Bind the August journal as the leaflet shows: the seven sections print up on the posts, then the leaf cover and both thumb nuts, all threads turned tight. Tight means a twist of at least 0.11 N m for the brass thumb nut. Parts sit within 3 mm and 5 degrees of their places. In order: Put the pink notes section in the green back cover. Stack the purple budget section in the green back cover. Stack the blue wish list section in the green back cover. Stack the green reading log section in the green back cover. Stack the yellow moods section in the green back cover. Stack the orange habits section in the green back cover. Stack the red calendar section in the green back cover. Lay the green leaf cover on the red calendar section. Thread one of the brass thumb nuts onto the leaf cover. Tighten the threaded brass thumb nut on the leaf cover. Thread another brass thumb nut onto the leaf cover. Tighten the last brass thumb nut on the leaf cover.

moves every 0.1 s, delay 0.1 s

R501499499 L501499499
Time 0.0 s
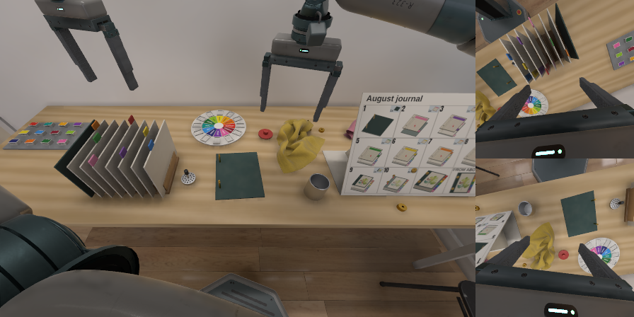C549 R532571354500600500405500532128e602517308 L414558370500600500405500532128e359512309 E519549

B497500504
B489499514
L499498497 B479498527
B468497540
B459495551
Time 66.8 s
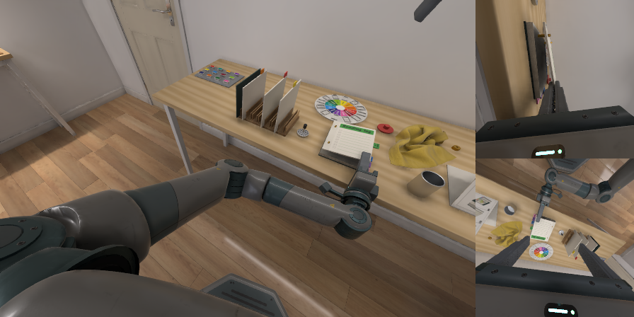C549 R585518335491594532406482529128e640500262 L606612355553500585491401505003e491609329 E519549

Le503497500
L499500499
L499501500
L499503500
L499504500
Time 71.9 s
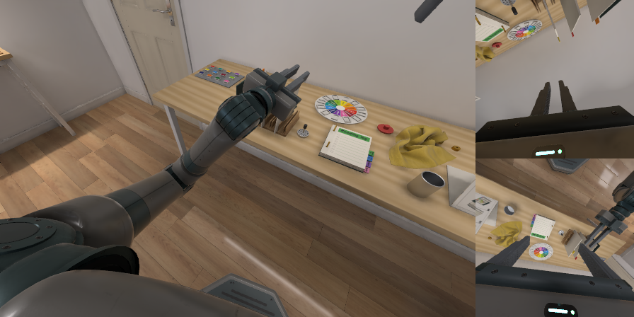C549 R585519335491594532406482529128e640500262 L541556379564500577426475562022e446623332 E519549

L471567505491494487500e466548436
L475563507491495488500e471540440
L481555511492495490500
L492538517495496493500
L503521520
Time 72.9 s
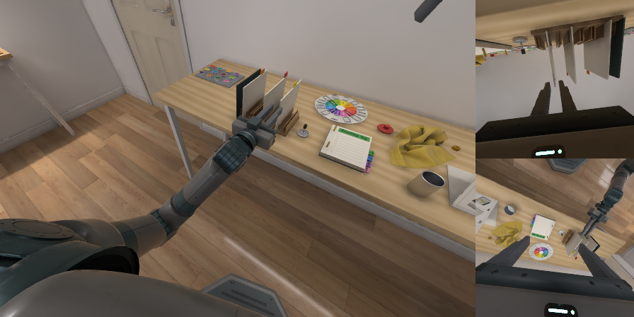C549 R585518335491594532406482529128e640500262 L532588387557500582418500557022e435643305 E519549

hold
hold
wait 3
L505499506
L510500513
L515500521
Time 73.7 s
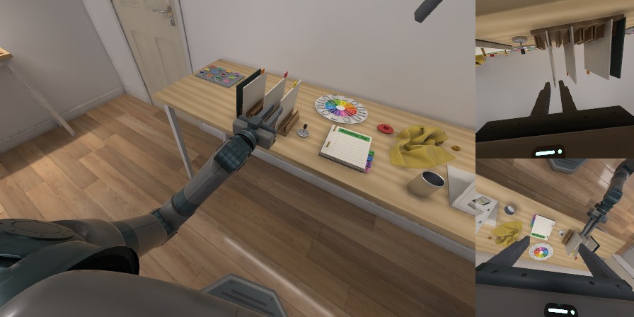C549 R585518335492594532406482529128e640500262 L533588389557500582418500557022e435643306 E519549

L517500524
L516498523500501500500
L513499519
L508498512
L504499506
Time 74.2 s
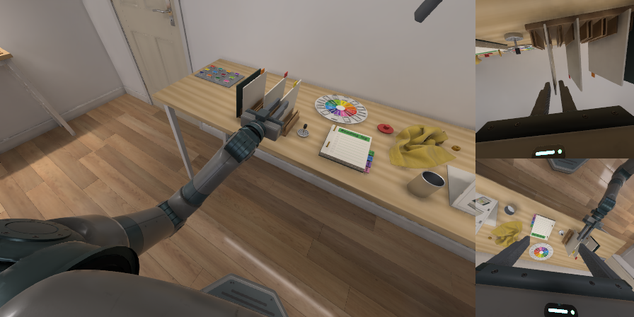C549 R585518335492594532406482529128e640500262 L539588397557500582418500557022e441640311 E519549

hold
hold
hold
L499499499500500500478
hold
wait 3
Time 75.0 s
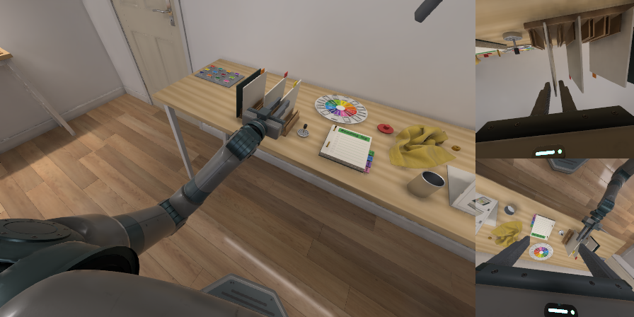C549 R585518335491594532406482529128e640500262 L540588398557500582418500557022e442640312 E519549

hold
hold
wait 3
L499486500
L499472500499500499500e505487519
L499455500
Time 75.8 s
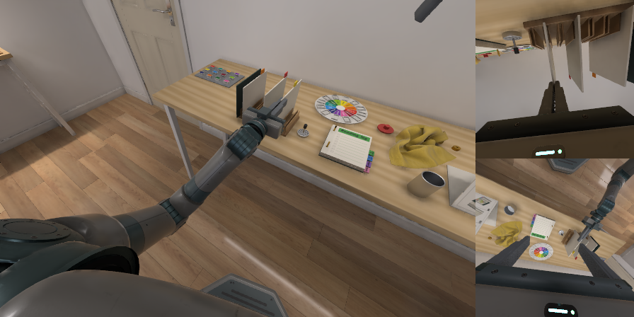C549 R585518335491594532406482529128e640500262 L540586399557500582418500557003e442639312 E519549

L501449497500500500500
L509456483503501505500
L519469466506503511500
L528484451509504516500
L533494444510505519500
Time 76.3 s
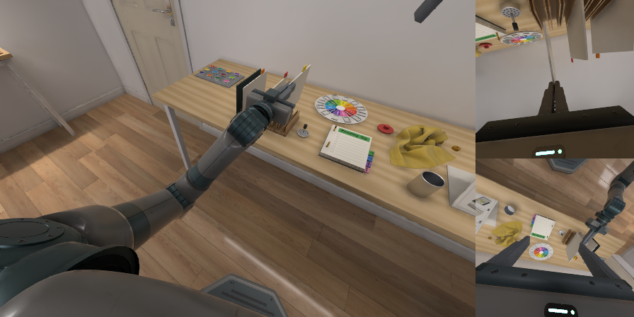C549 R585519335492594532406482529128e640500262 L544571392558502581419492558003e448632323 E519549

L535500440510506520500e524490508
L536503439510506521500e527489508
L536503439510506521500e531488507
L536503439510506521500e537487505
L535503439510506521500e541485504
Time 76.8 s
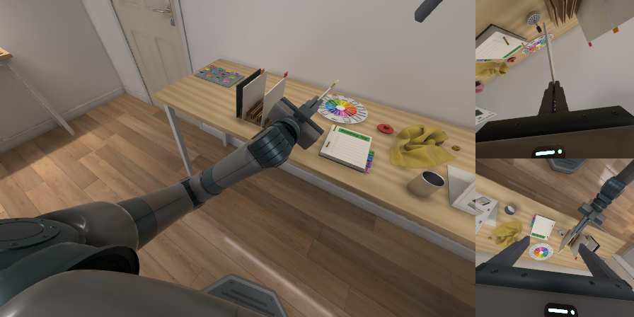C549 R585518335491594532406482529128e640500262 L558571368562508578430462560003e458628326 E519549

L535504439510506521500e544484501
L535504439510506521500e547482499
L535504441510505521500e550480497
L535507447511505521500e547479496
L535509455512504521500e543479496
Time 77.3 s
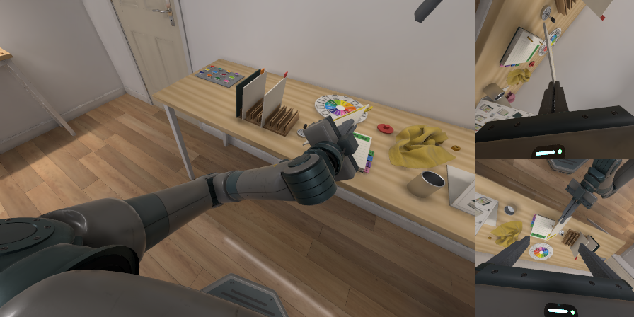C549 R585518335491594532406482529128e640500262 L572573346564516575448437558003e477621326 E519549

L535514467513503520500e534481498
L535517480515501518500
L535522496517500517500
L535526510518499515500
L534530524519498514500
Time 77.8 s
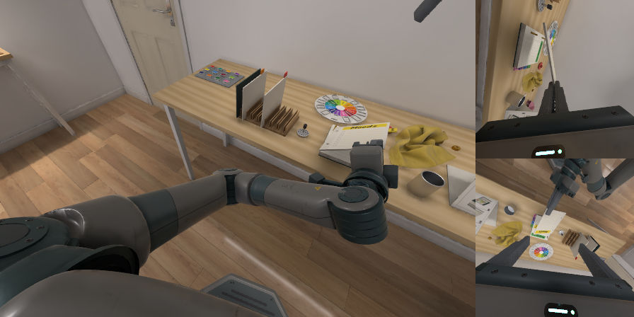C549 R585518335491594532406482529128e640500262 L588580335560518578472414542003e491614325 E519549

L533533533520497512500
L532534540521497511500e498489510
L530535542520497510500e500490508
L525536536517497509500e501494504
L518536528513498507500e502499500
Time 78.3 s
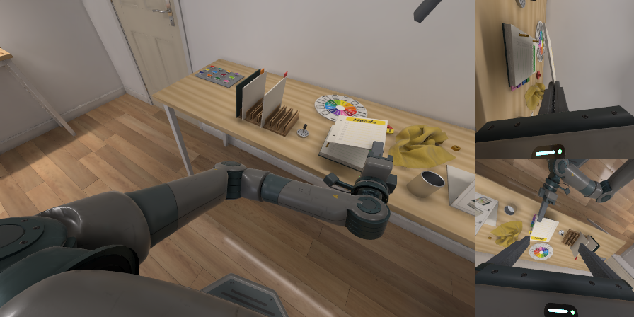C549 R585519335492594532406482529128e640500262 L602594348554505584486402515003e491610328 E519549

L511534516
L504531508
L500522502
hold
hold
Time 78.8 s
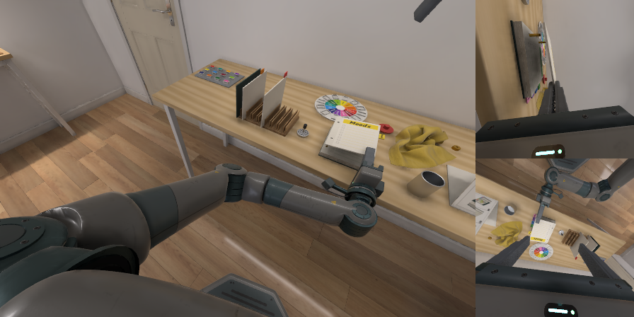C549 R585518335491594532406482529128e640500262 L606606354553500585490401506003e491612327 E519549

hold
hold
hold
L499500500501500500500
L498502500
L498504500
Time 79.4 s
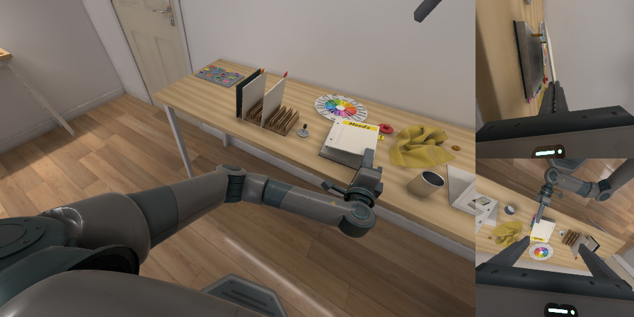C549 R585518335491594532406482529128e640500262 L606607354553500585491401506003e491612326 E519549

L498505499501500501500
L499505499
L499504499
L500502499
hold
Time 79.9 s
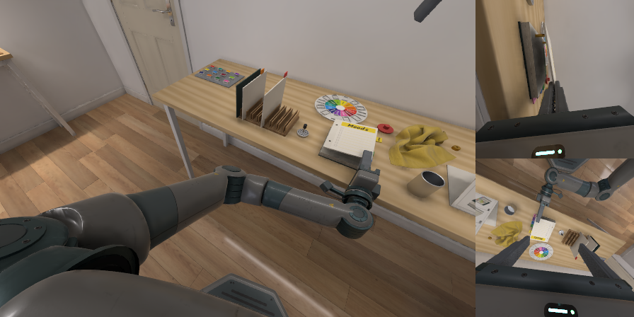C549 R585518335491594532406482529128e640500262 L606610354553500585492400505003e490613326 E519549

L500499500
L499499500
L499499501
L498499501
L497499500
hold
L498499498
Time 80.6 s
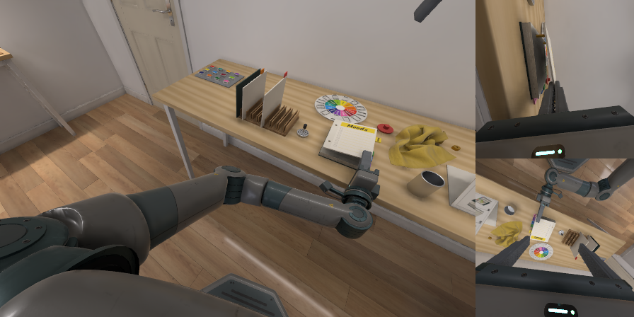C549 R585518335491594532406482529128e640500262 L606610355553500585492400505003e490613326 E519549

hold
L499498497
L500499498
L501500499
L500502500
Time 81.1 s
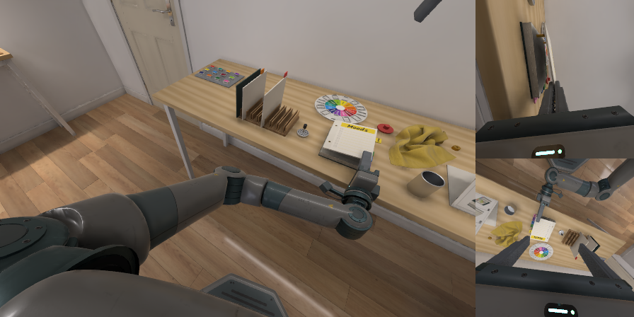C549 R585518335491594532406482529128e640500262 L606610354553500585492400505003e490614326 E519549

L500503501
L499503501
L498503501
hold
L497501499
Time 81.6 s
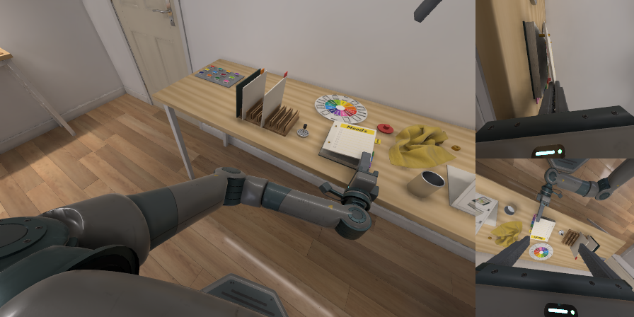C549 R585518335491594532406482529128e640500262 L606612354553500585492400505003e490614325 E519549

L498500499
L499500498
hold
L500499499
L499501500
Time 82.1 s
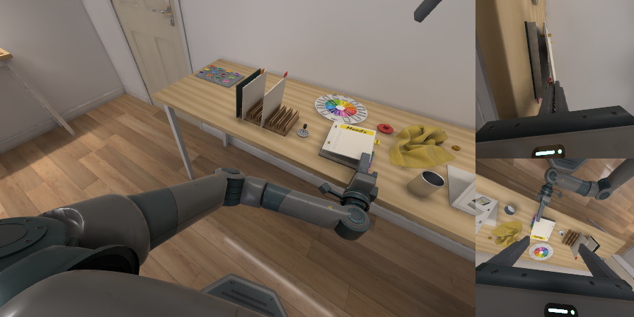C549 R585518335491594532406482529128e640500262 L606613354553500585492400505003e490614325 E519549

L499503500
L499505500e501499500
L499505500
L499504499
L499502499
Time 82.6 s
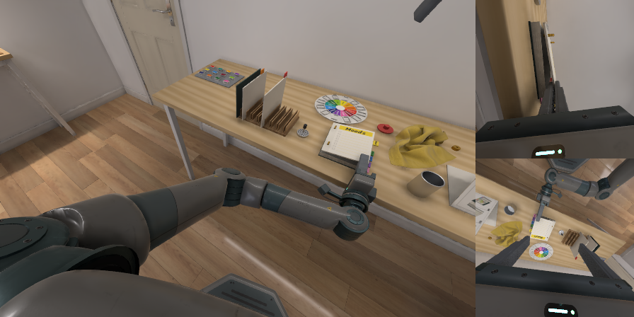C549 R585518335491594532406482529128e640500262 L606615354553500585492400505003e490615325 E519549

hold
hold
hold
L498496500499500497500
L498493500498500495519
L498491500497500494500
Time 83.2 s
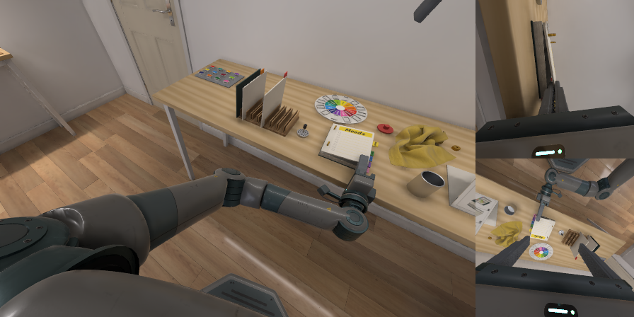C549 R585519335491594532406482529128e640500262 L606615354553500585491401506003e490615325 E519549

L497492498497500495500
L492496489
L485495479
L478490469e492508497
L473481465499500498500e490507500
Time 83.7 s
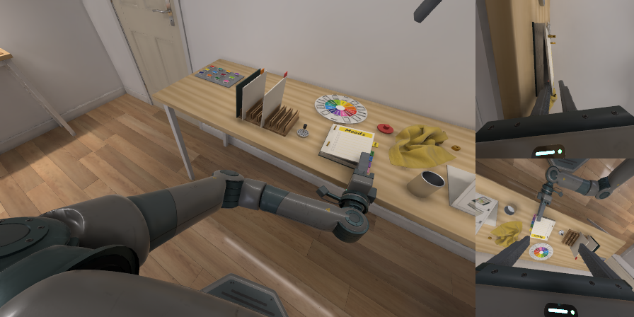C549 R585519335491594532406482529128e640500262 L604613352553500585485401509022e488617324 E519549

L468466477497502496500e484501509
L465454493495504493500e476494520
L463444509494505491500e469487528
L463439517493506490500e467483531
L463437519493507489500e466481531
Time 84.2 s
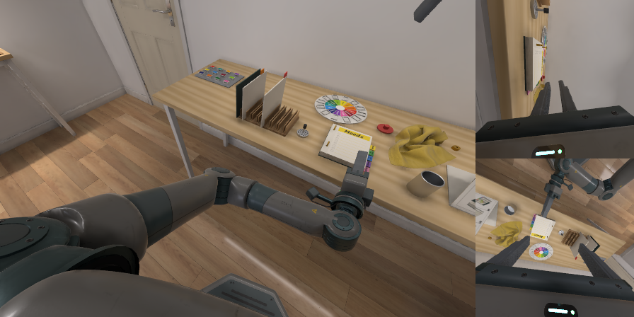C549 R585518335491594532406482529128e640500262 L592600345556501583480403515022e481616329 E519549

L463437519492507489500e466480530
L463437519492507489500e467478528
L463437519492507489500e467476527
L463437519493506489500e467475526
L463438519493506489500
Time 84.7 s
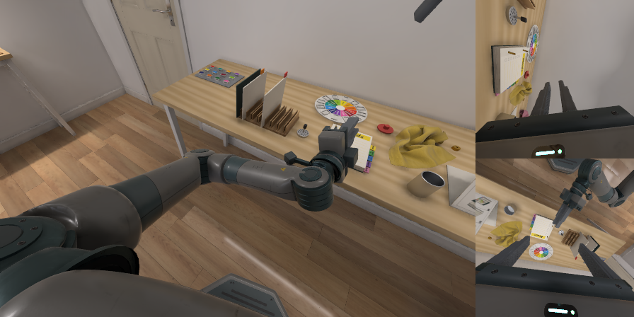C549 R585518335491594532406482529128e640500262 L579577352564502577469409527022e468608341 E519549

L463438520493506490500
L463437520492507490500
L463437519492507489500e464468521
L463437519492507489500
L463437519493507489500
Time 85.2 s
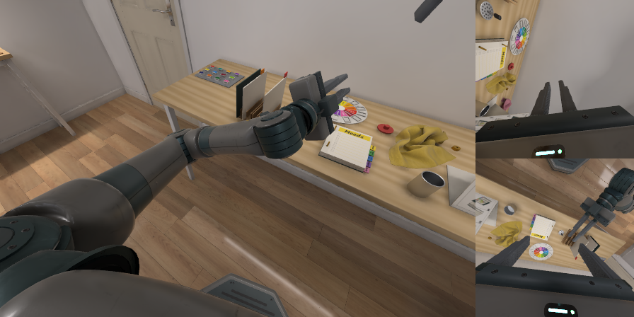C549 R585519335491594532406482529128e640500262 L563550361571501570459419542022e454596350 E519549

L462438519492507489500
L461438520492506489500
L458442521491506488500
L453456525490504486500
L447475529488502485500
